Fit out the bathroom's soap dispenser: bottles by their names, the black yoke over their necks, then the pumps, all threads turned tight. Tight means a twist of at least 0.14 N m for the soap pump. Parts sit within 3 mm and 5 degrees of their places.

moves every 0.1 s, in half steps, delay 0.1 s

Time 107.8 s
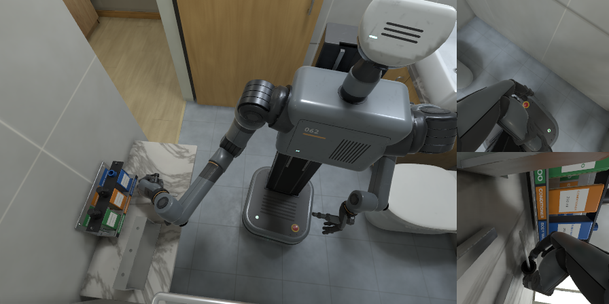C561 R421718339498565576402485511015t516522623i525563624m506545564r486543556e503695368 L597758305423563511446427542096t517513622i529394623m506393625r482393621e653668384

Rt500499500i500501500
Rt500498500i500501500
Rt500498500i500502500
Rt501495500i501507500m500500502r500499502
Rt501491500i501513500m500499505r500499505
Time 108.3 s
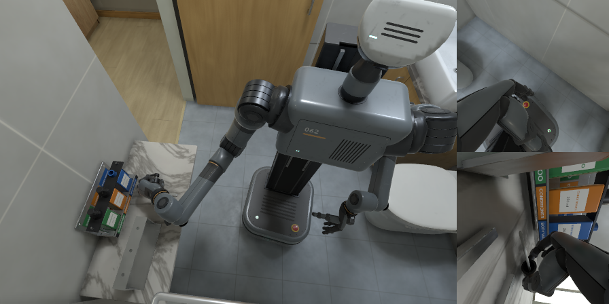C561 R421718339499565576402485511019t515519623i525565625m506545564r486543556e503695368 L597758305423563511446427542096t517513622i529394623m506393625r482393621e653668384

Rt501494500m500498507r500499505
Rt501498500i501507500m500499507r500499506
Rm500500506r500499505
Rr500499504
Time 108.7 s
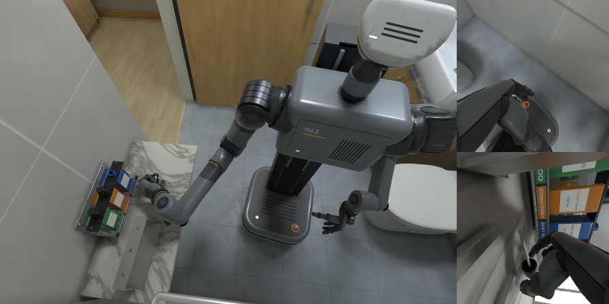C561 R421718339499565576402485511031t517512623i526577625m506543570r487541561e503695368 L597758305423563511446427542096t517513622i529394623m506393625r482393621e653668384

R500500497
R500494490r500500501
R500488483t500501500r500500501
R500484480
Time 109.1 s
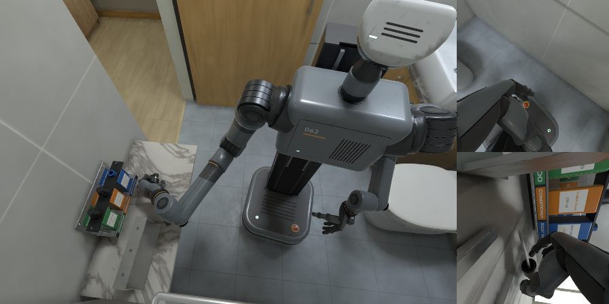C561 R421718338499565576402485511032t517513623i526579625m506544574r487540566e502695367 L597758305423563511446427542096t517513622i529394623m506393625r482393621e653668384

R502484482t500503500i500498500m500500501
R505482494491502501500t500504500i500496500m500500501
R508482511478504504500t500502500i500498500
R508482524459510505500t500501500i500499500
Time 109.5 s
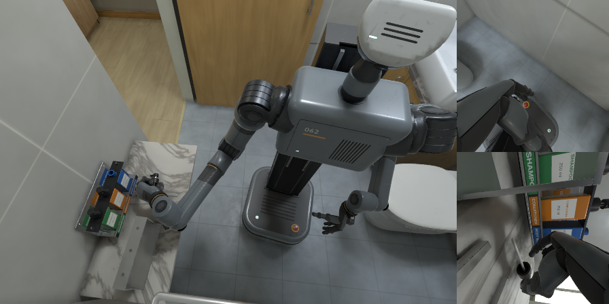C561 R421714335499567574402484512028t517516623i526577625m506544575r487540567e502695365 L597758305423563511446427542096t517513622i529394623m506393625r482393621e653668384

R503480528445514505500t500509499i499492499m500500498r500500498
R501480529436516504500t500501500i500498500m500500499r500501500
R500484527439516504500t500500501i500499500m500500501r500500501
R501490522454514504500t500509499i499492499m500500499r500500499
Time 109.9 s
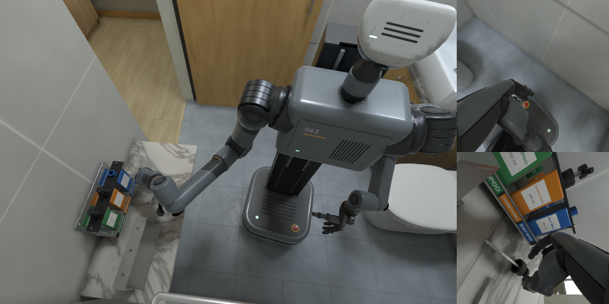C561 R422711339501587549404487524021t517520623i526572624m506544574r487540566e510696368 L597758305423563511446427542096t517513622i529394623m506393625r482393621e653668384

R501494514471508501500t500501500i500499500m500500501r500499500
R500498507486504501500t500505499i500496499m500500499
R500500503494502502500t499497501i500503501m500500501r500500501
Rt500498501
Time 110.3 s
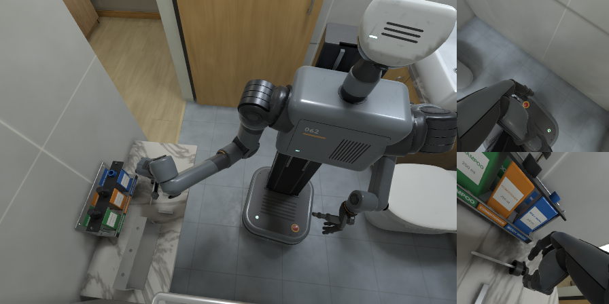C561 R423709342502598520406495535016t517523623i526569624m506544574r487540566e515697368 L597758305423563511446427542096t517513622i529394623m506393625r482393621e653668384

hold
hold
R498506504500494500500e497496520
R496512505500488500500e497494537
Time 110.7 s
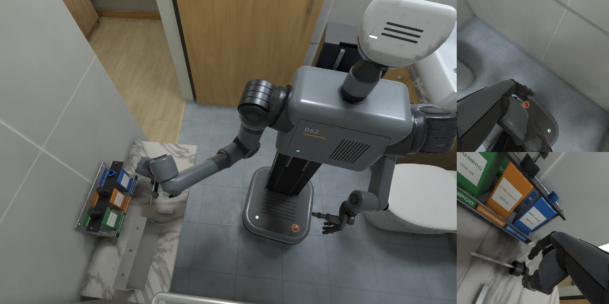C561 R423709342502598519406495535019t517521624i526571625m506544575r487540567e515697368 L597758305423563511446427542096t517513622i529394623m506393625r482393621e653668384

R496522508500488503500e498492548
R496530508500492503500e497490551
R497536507500494500500e495488548
R499534506t500505500i500497500e493488542
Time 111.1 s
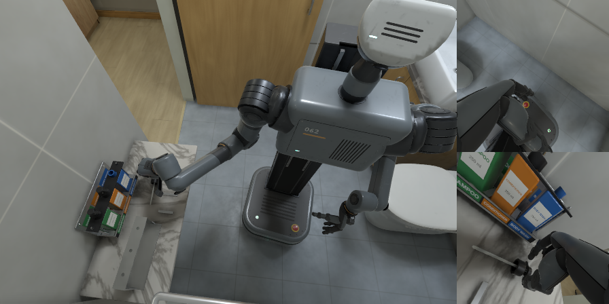C561 R422714344499598519404494528019t517521624i526571625m506544575r487540567e515695377 L597758305423563511446427542096t517513622i529394623m506393625r482393621e653668384

R501528504t500507500i500495500e493490532
R500520503i500495500e494492522
Rt500505500i500495500e497496512
R500504500t500505500i500495500
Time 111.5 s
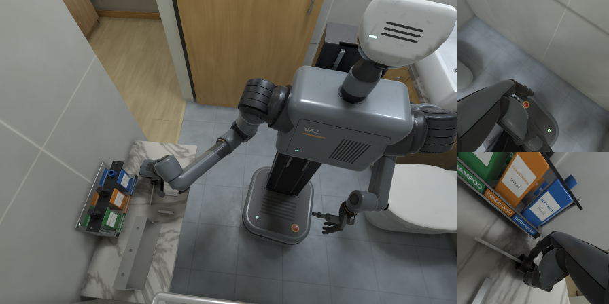C561 R422718344499598519404494527011t517527624i525566625m506544575r487540567e513693384 L597758305423563511446427542096t517513622i529394623m506393625r482393621e653668384

Rt500505500i500495500
Rt500505500i500494500
Rt500501500i500494500
Rt500504499i499496499
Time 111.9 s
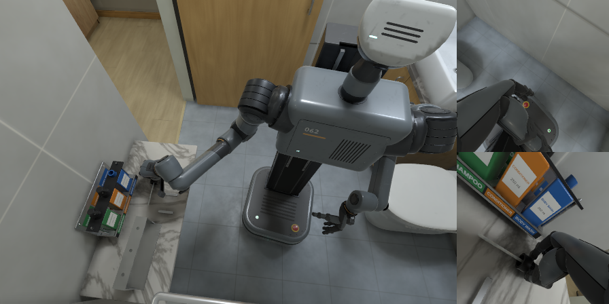C561 R422719344499598519404494527004t517532624i525561626m506544575r487540567e513693385 L597758305423563511446427542096t517513622i529394623m506393625r482393621e653668384

Rt501511496i499490496m500500498r500500498
Rt502518494i499485493m500500497r500500497
Rt502517494i499485493m500500497r500500497
Rt503513496i499487495m500500497r500500497
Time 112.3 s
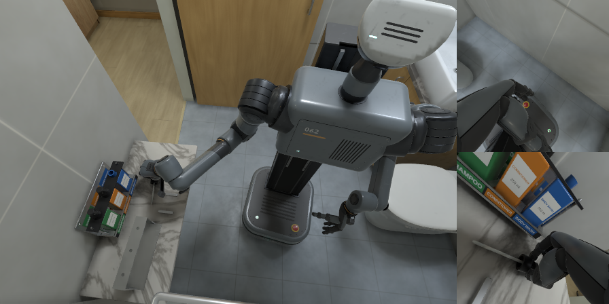C561 R422719344499598519404494527000t515535623i524558624m506544573r487540564e513693385 L597758305423563511446427542096t517513622i529394623m506393625r482393621e653668384

R500500500t503506498i500494498m500500497r500500497
R502492499504498502500t503505499m500500497r500500497e491496509
R502480496512492506500m500500497r500500497e481492518
R505450489529482513500m500500497r500500497e469486525
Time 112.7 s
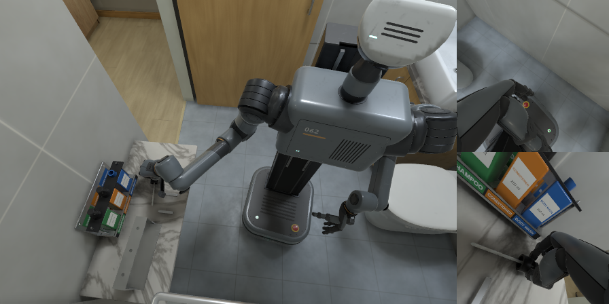C561 R422717344498598521404492526000t516535623i524558624m506544569r487540561e513692386 L597758305423563511446427542096t517513622i529394623m506393625r482393621e653668384

R507418483544470520500e458480528
R505404479550462525500t502508498m500500497r500501498e451474535
R500406480549460531500t502510497i499491497m500500497e452468542
R496410481546458533500t503511497i499489496m500501498r500501499e453460548
